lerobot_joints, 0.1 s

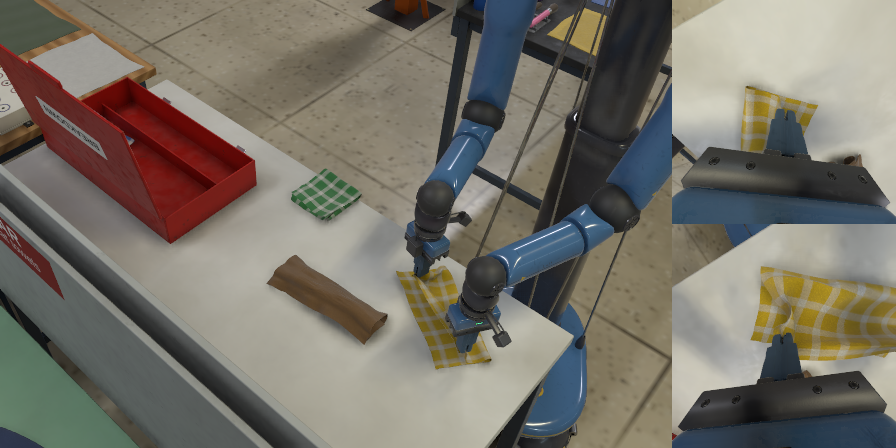R joints -17 0 98 -1 -97 29, 424 -116 70, 2 -1 -100, 22 97 0, 2. L joints -18 16 75 0 -90 -103, 518 72 61, 2 -1 -100, 85 -52 2, 2. Torso joints 828. Base. Camera 1347 427 1305, -52 -46 -72, -68 73 3
{"right_j1.pos": -16.6, "right_j2.pos": -0.3, "right_j3.pos": 97.7, "right_j4.pos": -0.7, "right_j5.pos": -96.7, "right_j6.pos": 29.4, "right_grip.pos": 2, "left_j1.pos": -17.9, "left_j2.pos": 16.3, "left_j3.pos": 74.9, "left_j4.pos": 0.4, "left_j5.pos": -90.0, "left_j6.pos": -103.4, "left_grip.pos": 3, "t1.pos": 828.0, "forward.pos": 0.0, "left.pos": 0.0, "turn_left.pos": 0.0}

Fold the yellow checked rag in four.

{"right_j1.pos": -14.7, "right_j2.pos": 1.1, "right_j3.pos": 93.7, "right_j4.pos": 0.0, "right_j5.pos": -94.2, "right_j6.pos": 30.1, "right_grip.pos": 0, "left_j1.pos": -18.3, "left_j2.pos": 18.7, "left_j3.pos": 69.2, "left_j4.pos": 0.2, "left_j5.pos": -87.2, "left_j6.pos": -102.9, "left_grip.pos": 0, "t1.pos": 828.0, "forward.pos": 0.0, "left.pos": 0.1, "turn_left.pos": 0.0}
